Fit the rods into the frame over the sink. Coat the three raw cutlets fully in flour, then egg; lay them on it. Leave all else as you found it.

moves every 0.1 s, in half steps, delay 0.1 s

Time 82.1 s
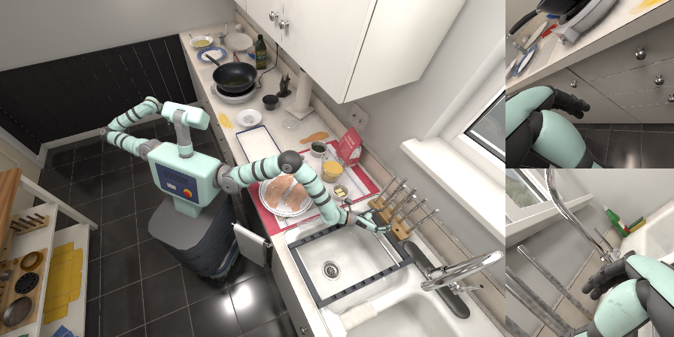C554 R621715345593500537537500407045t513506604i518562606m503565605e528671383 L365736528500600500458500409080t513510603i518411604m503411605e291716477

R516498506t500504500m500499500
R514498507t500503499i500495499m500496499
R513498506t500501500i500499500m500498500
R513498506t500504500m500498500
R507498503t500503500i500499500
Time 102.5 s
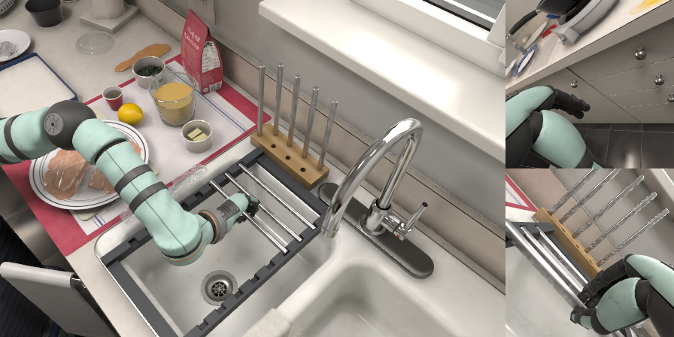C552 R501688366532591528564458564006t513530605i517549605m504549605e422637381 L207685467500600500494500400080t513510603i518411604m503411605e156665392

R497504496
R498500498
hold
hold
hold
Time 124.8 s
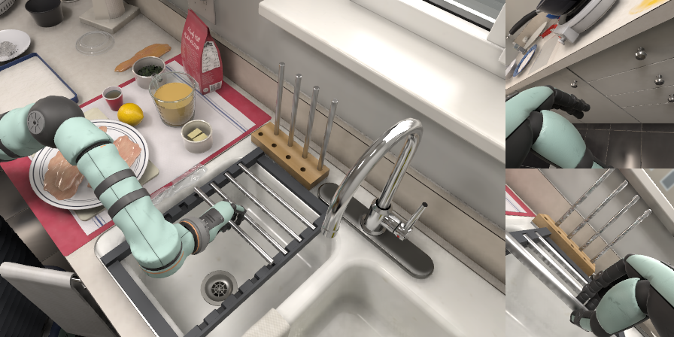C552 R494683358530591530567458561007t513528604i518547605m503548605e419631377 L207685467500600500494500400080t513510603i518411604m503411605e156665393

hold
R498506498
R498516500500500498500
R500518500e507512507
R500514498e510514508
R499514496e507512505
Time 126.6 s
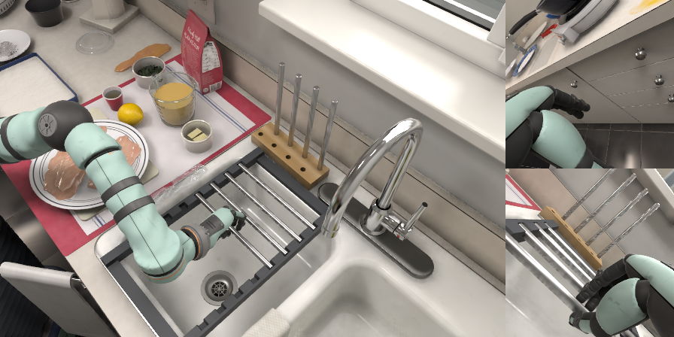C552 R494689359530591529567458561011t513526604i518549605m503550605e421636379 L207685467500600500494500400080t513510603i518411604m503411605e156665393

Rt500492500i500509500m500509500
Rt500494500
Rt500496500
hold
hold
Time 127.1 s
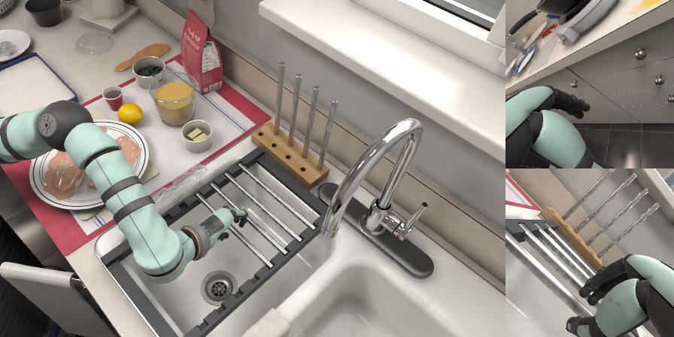C552 R494689359530591529567458561026t513520604i518558605m503559605e421635379 L207685467500600500494500400080t513510603i518411604m503411605e156665393

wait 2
R499496496
R494486493e501500506
R490470490e498492509
R494458489509506502500e497492505
R503452495521512504500e499500504
R516456507534518505500e503508505
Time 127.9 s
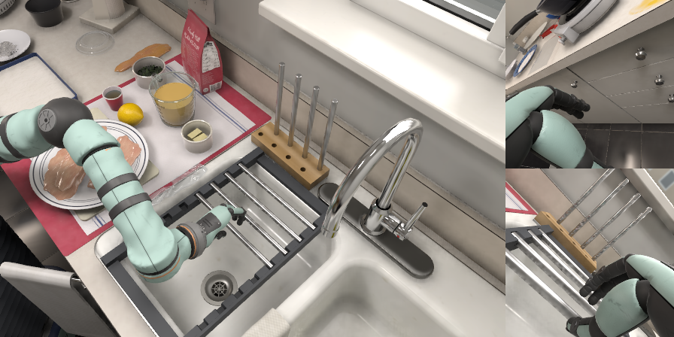C552 R493684357530590531568457559026t513520604i518558606m503559605e421635380 L207685467500600500494500400080t513510603i518411604m503411605e156665392

R530470516544524507500e505512505
R539482521551528508500e505510503
R539486523551528508500e503504504
R537484523551528508500
R536482525551528508500
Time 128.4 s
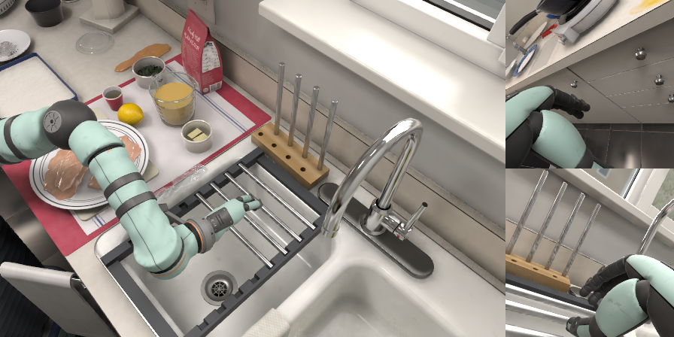C552 R501676363534574558581446521026t513520604i518558606m503559605e422637381 L207685467500600500494500400080t513510603i518411604m503411605e156665392

R536484525549528508500
R536484525549528508500
R536484527551528508500
R536484527551530508500
R536484525549530508500
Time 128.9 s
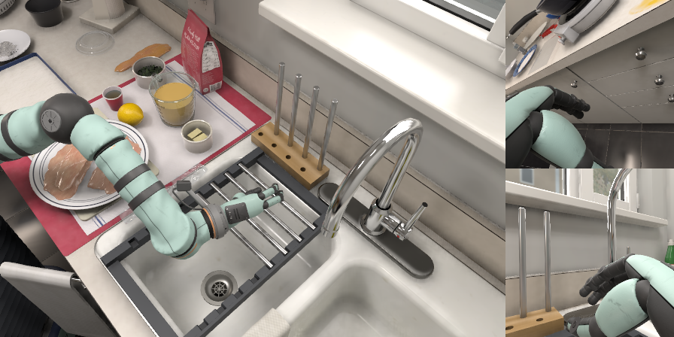C552 R512671371548544576585454473026t513520604i518558606m503559605e421634383 L207685467500600500494500400080t513510603i518411604m503411605e156665392

R536484527549528508500
R536484527549528508500
R534484528549528508500
R537486531544524507500
R540486535536520507500
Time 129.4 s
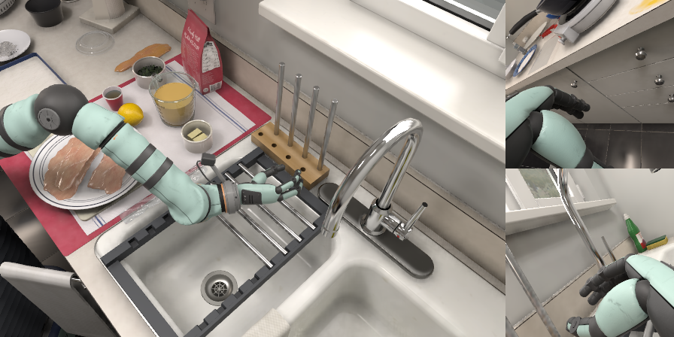C552 R524667379567512573574483435026t513520604i518558606m503559605e419631385 L207685467500600500494500400080t513510603i518411604m503411605e156665392

R540490535524514505500
R537494531513508503500
R527494521
R512496510
hold
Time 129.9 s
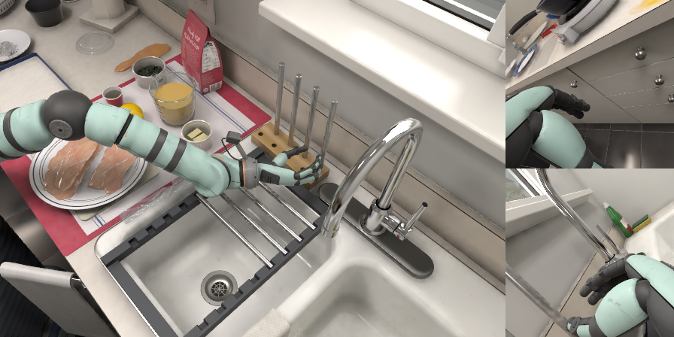C552 R534665388575500567567501425026t513520604i518558606m503559605e421635385 L207685467500600500494500400080t513510603i518411604m503411605e156665392

hold
hold
hold
R511496512t500502500i500498500m500498500
R523496524500500498500t500505499i500496499
R523498522t500502500i500498500
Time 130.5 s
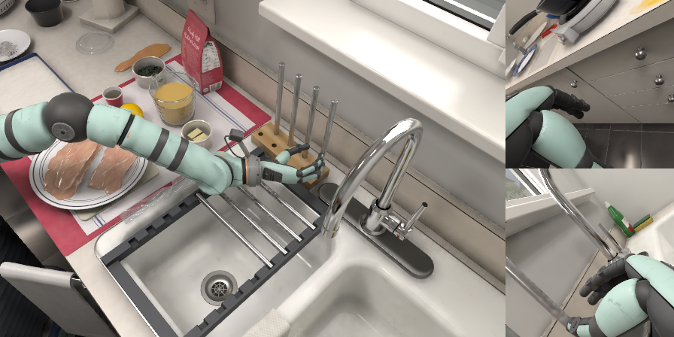C552 R536664390575500567567500425026t513520604i518558605m503559605e422637385 L207685467500600500494500400080t513510603i518411604m503411605e156665392

R518498519t500505499i499497499m500498499
R515496515t500499501i500501501m500499500
R515494511i500501500
hold
R500496500t500499500
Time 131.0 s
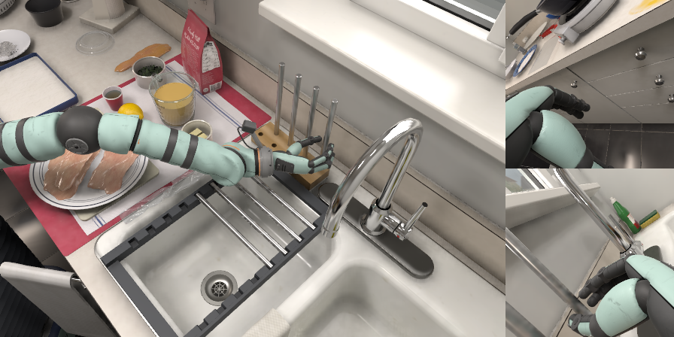C552 R542665396575500567567500425021t513523604i518556605m503556605e425645384 L207685467500600500494500400080t513510603i518411604m503411605e156665392

hold
hold
Rt500504500i500498500m500497500
Rt500505500i500496500m500495500
R497496496t500505500i500496500m500495500
Rt500505500i500495500m500495500
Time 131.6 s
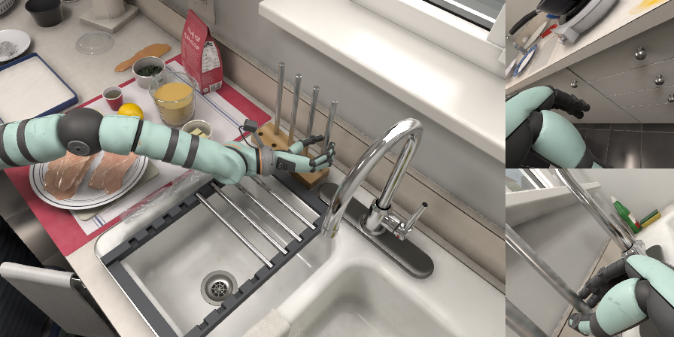C552 R542665396575500567567500425016t513525605i518554605m503553605e425645384 L207685467500600500494500400080t513510603i518411604m503411605e156665392

Rt500505500i500495500m500495500
Rt500505500i500495500m500495500
Rt500500499i500495500m500499500
Rt500505498i500498499m500498498
Rt501512496i499495498m501496498
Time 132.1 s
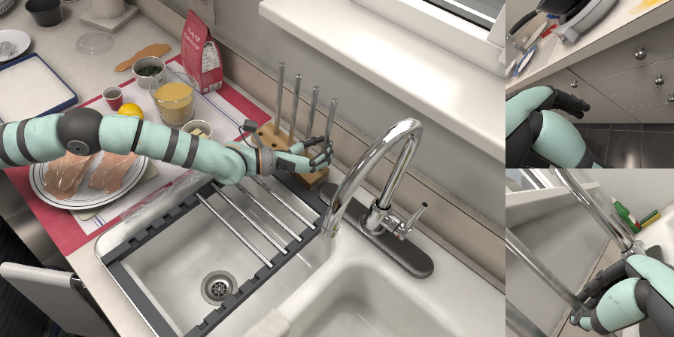C552 R542665396575500567567500425010t513527605i518549606m503549606e425645384 L207685467500600500494500400080t513510603i518411604m503411605e156665392

Rt502518494i499492496m501494497
Rt502518494
Ri500491496
Rt502516494m500493497
hold
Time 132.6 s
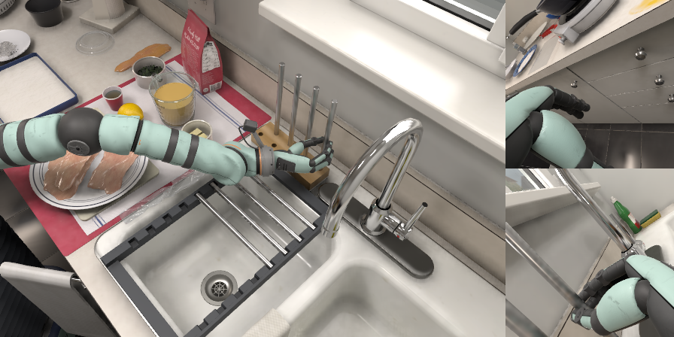C552 R542665396575500567567500425007t513530604i518549605m504549605e425645384 L207685467500600500494500400080t513510603i518411604m503411605e156665392

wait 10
Rt501508498i499495499m500497499
Rt499500500i500499500m500499500
Rt500499500i500501500m500501500
Rt500499500i500502500m500502500
Rt500499500i500503500m500503500
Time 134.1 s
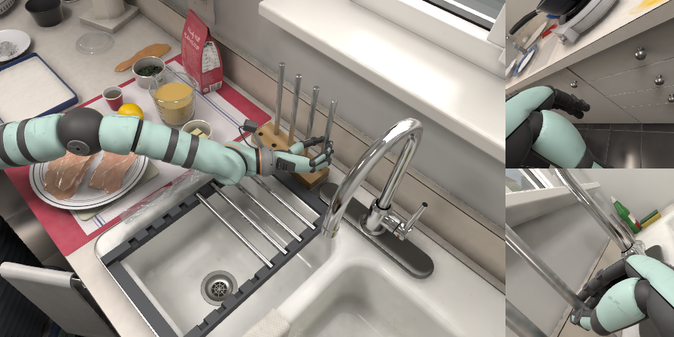C552 R542665396575500567567500425009t513528605i518550605m504550606e425645384 L207685467500600500494500400080t513510603i518411604m503411605e156665392

Rt500498500i500503500m500503500
Rt500497500i500503500m500503500
Ri500501500
Ri500501500
hold
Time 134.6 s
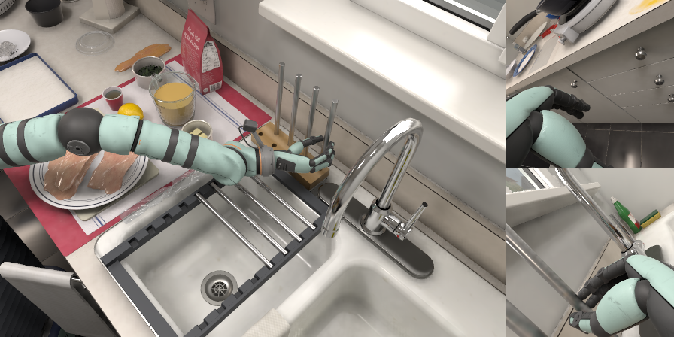C552 R542665396575500567567500425016t513525605i518554605m504554606e425645384 L207685467500600500494500400080t513510603i518411604m503411605e156665392

Rt500499500
hold
Rm500500499
hold
hold
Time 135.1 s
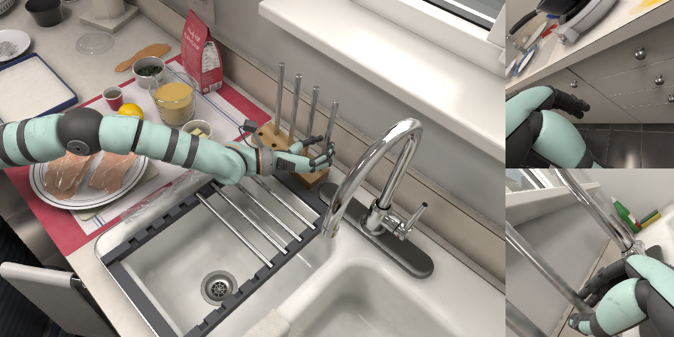C552 R542665396575500567567500425017t513524605i518554605m504554606e425645384 L207685467500600500494500400080t513510603i518411604m503411605e156665392

Rt500506500i499495500m500495500
Rm500496500
Rt500506500m500496500
Rt500504500i500495500m500495500
Rt500502499i500499500m500499500
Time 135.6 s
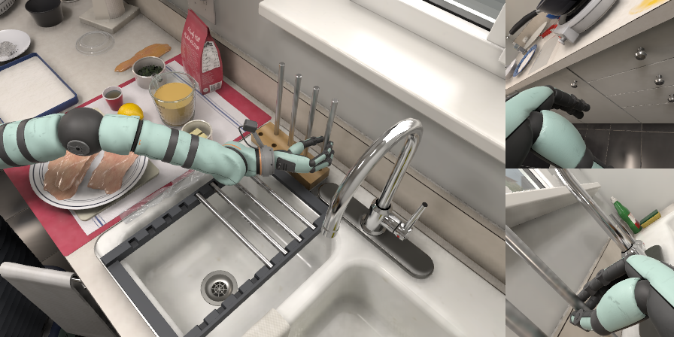C552 R542665396575500567567500425010t513528605i518551606m504551605e425645384 L207685467500600500494500400080t513510603i518411604m503411605e156665392

Rt501509497i500495498m500498499
Rt502515495i500492497m500497498
Rt502518493i499490495m500495497
Ri499490496
Ri499489496
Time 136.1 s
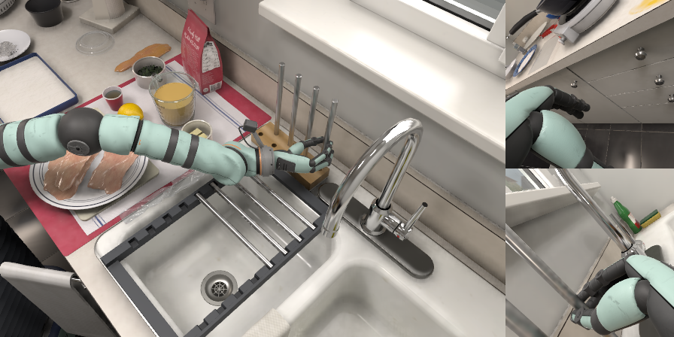C552 R542665396575500567567500425007t513530605i518549605m503550605e425645384 L207685467500600500494500400080t513510603i518411604m503411605e156665392

hold
Rm500494498
hold
R498488498
R498472498
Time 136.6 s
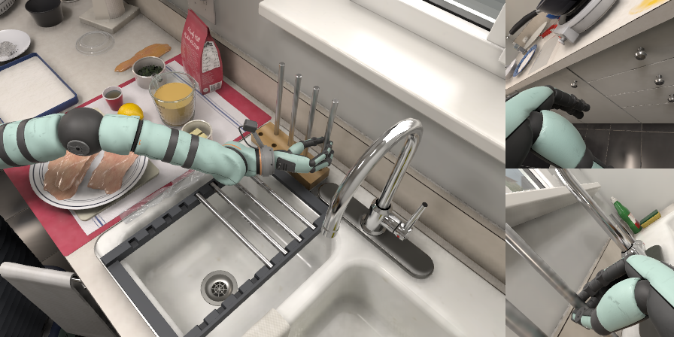C552 R542665396575500567567500425007t513530604i518549605m503550605e425645384 L207685467500600500494500400080t513510603i518411604m503411605e156665392

R497460496
R497458496
R497460496
R498464498
R498474498
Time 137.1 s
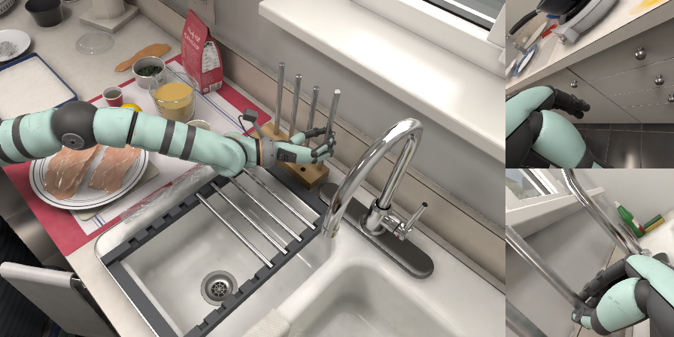C552 R542656396575500567567500425007t513530604i518550605m503550605e423641385 L207685467500600500494500400080t513510603i518411604m503411605e156665392

R500484498
hold
hold
R497494496
hold
Rm501494497
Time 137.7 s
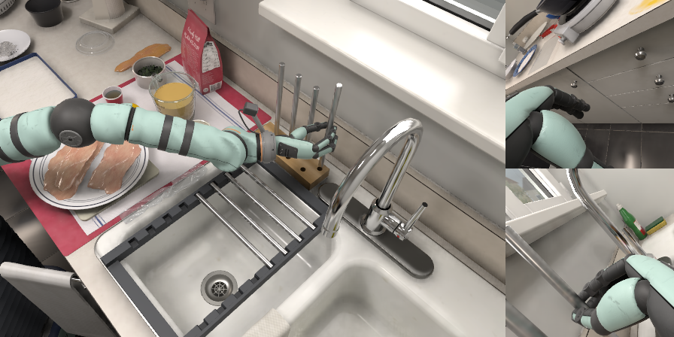C552 R542653396575500567567500425007t513530604i518550605m503550605e423639385 L207685467500600500494500400080t513510603i518411604m503411605e156665392

Rt501515495
R495496495
R475494477
R452492457498500500500
R440492447487494498500
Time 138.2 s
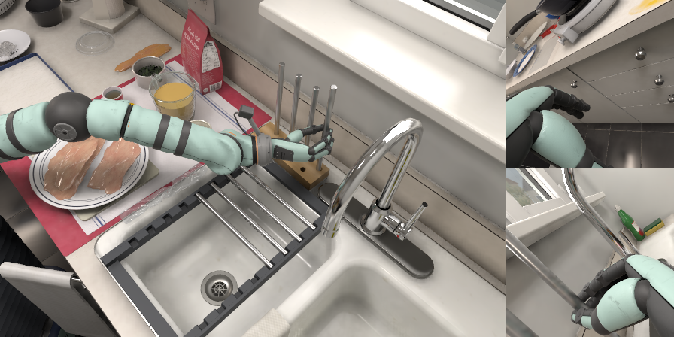C552 R539653393575500567567500425007t512530604i518549605m504550605e422636385 L207685467500600500494500400080t513510603i518411604m503411605e156665392

R438498445476486495500
R442506449464478493500
R450510455454474493500
R453510461452472494500
R451510461449470492500
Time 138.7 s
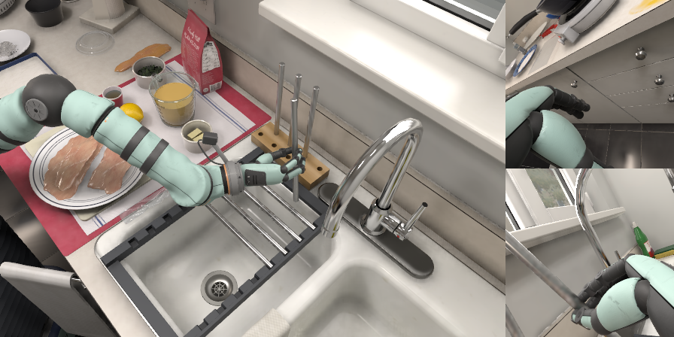C552 R523655380563519576578475442007t512530605i518549605m504550605e416626385 L207685467500600500494500400080t513510603i518411604m503411605e156665392

R449510459449470492500
R451512461449470492500
R452516463449470492500
R452518463449470492500
R452520463449470492500
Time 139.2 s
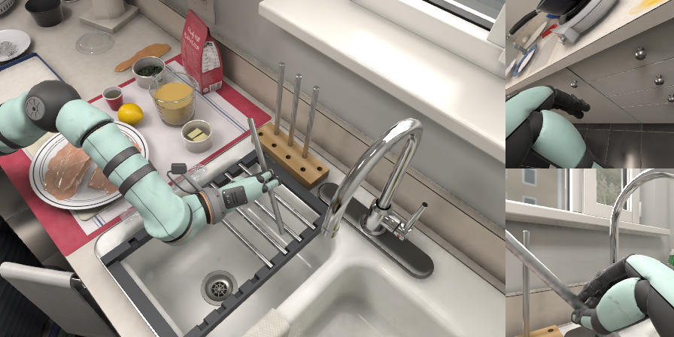C552 R509660370544552573586451484007t512530605i518549605m504550605e418628383 L207685467500600500494500400080t513510603i518411604m503411605e156665392

R450526463449470492500
R450530463449470492500e512524500
R450532463449470492500e513526503
R450534465449470492500e510520500
R450536465449470492500e506514501
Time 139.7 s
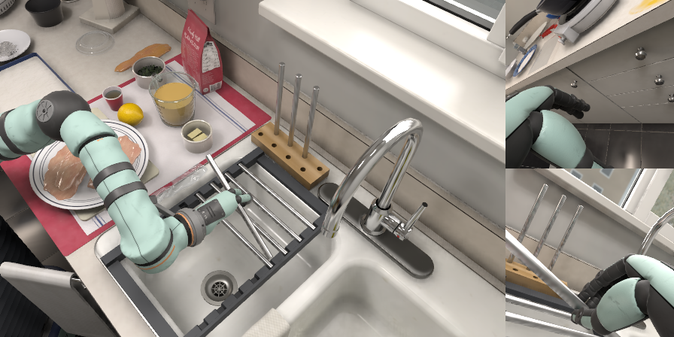C552 R495670360531580551579449533007t512530605i518549605m504550605e420633383 L207685467500600500494500400080t513510603i518411604m503411605e156665392

R455536468454472493500
R459536472460476496500t502517494
R474536481475484497500
R488534490487492498500
R495522495
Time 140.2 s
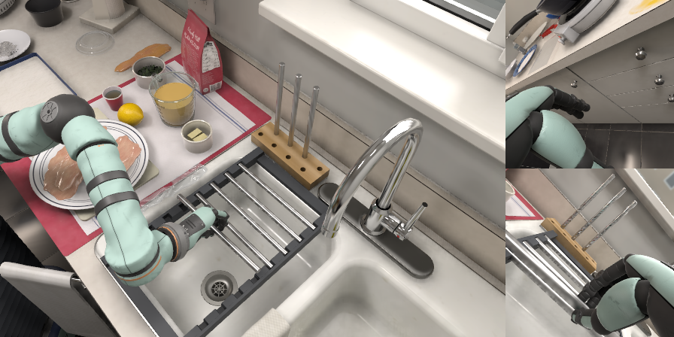C552 R485681353528592527567461563007t512530605i518549605m504550605e421635383 L207685467500600500494500400080t513510603i518411604m503411605e156665393

R497508496
hold
hold
hold
R500506498500506502500
R500514498500510502500
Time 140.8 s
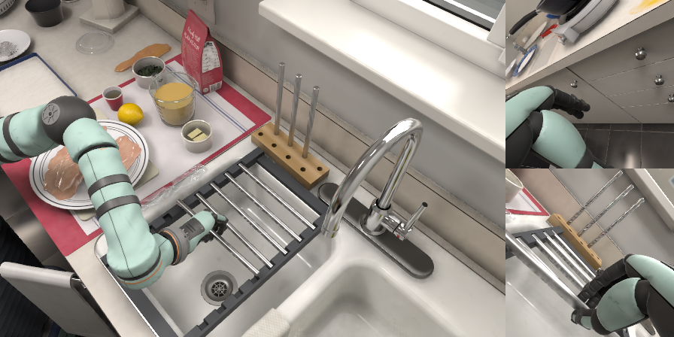C552 R485683353527593526567462564007t512530605i518549605m504550605e422636382 L207685467500600500494500400080t513510603i518411604m503411605e156665393

R500514498
R498514498500502500500
R498514498
R500510498
R500504498
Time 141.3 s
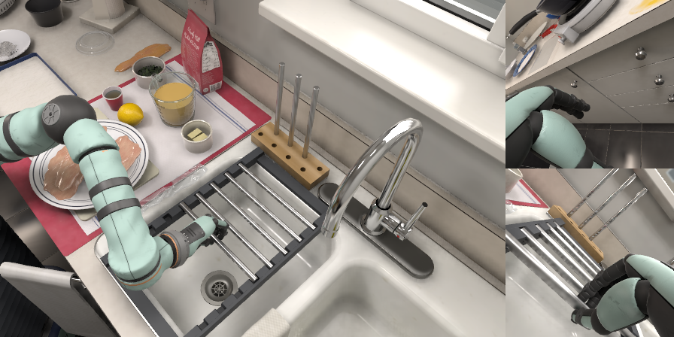C552 R485688353528593525570463561007t512530605i518549605m504550605e422636383 L207685467500600500494500400080t513510603i518411604m503411605e156665393

R498500498
hold
hold
R499498496t502513496i500492497m500496498
Rt501504499i500497499m500499499
R500496498t500499500i500501500m500501500
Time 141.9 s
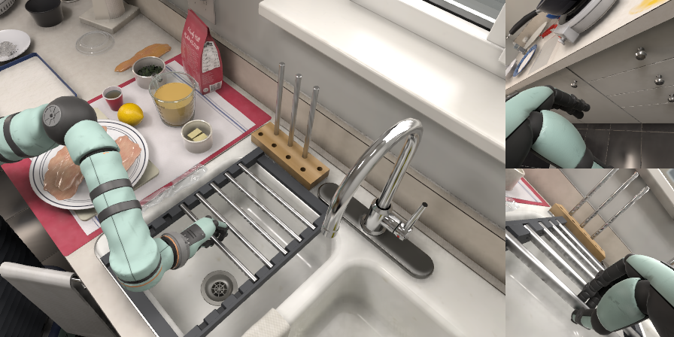C552 R485690353528593525570463561007t512530605i518549605m504550605e422636383 L207685467500600500494500400080t513510603i518411604m503411605e156665393

Rt500499500m500501500
Rt500498500i500502500m500502500
Rt500498500i500502500m500503500
Rt500494500i500506500m500506500
Rt500493499i500507500m500507500
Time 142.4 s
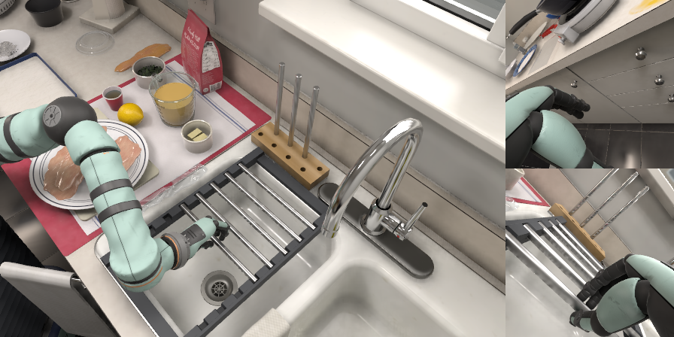C552 R485690353528593525570463561012t512527605i518551605m504552605e422636383 L207685467500600500494500400080t513510603i518411604m503411605e156665393

hold
Rm500502500
hold
Ri500501500
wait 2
R497492496
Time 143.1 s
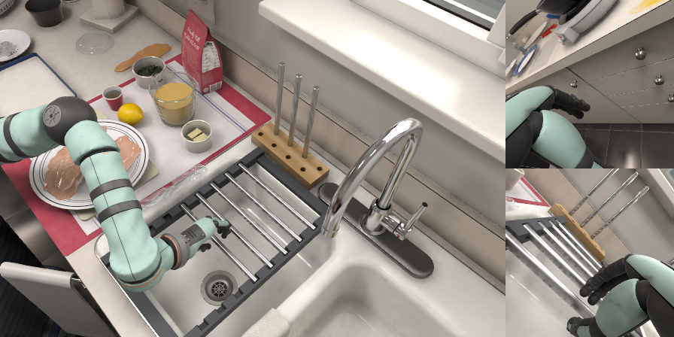C552 R485690353528593525570463561026t512520604i518559605m504558605e422636383 L207685467500600500494500400080t513510603i518411604m503411605e156665393

R492476491
R490460490504502501500
R500452500517508503500
R513452512529516504500
R526464525540524504500
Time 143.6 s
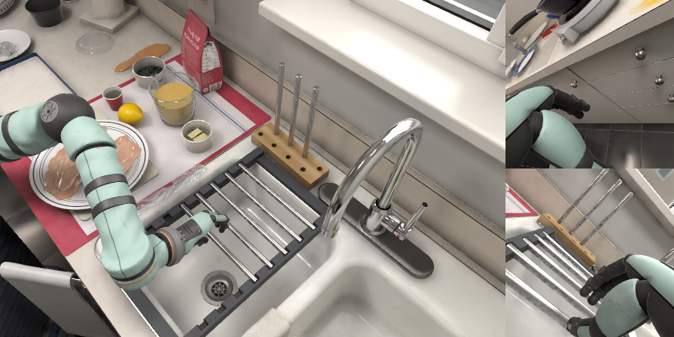C552 R485681353527591532573459554026t512520604i518559605m504558605e421635383 L206685467500600500494500400080t513510603i518411604m503411605e156665393

R535478534548528504500
R539484539550528506500
R539484539550528506500
R537482539550530506500
R537484539550530506500
